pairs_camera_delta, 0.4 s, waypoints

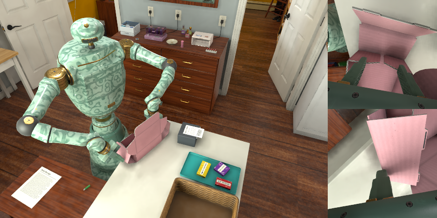R -230 276 1244, 55 56 62, 59 -78 19, 0. L -61 111 1410, 0 75 66, 76 43 -49, 65. Base. Camera 1088, -1 -75 -66

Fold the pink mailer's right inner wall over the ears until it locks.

R: position x=+28 y=-38 z=+7 rotation rx=-9.1 ry=-5.5 rz=+6.0 | L: position x=-2 y=+5 z=+7 rotation rx=+0.0 ry=+0.0 rz=-0.1 grip=+1 | base forward=+0 left=+0 turn_left=+0.0
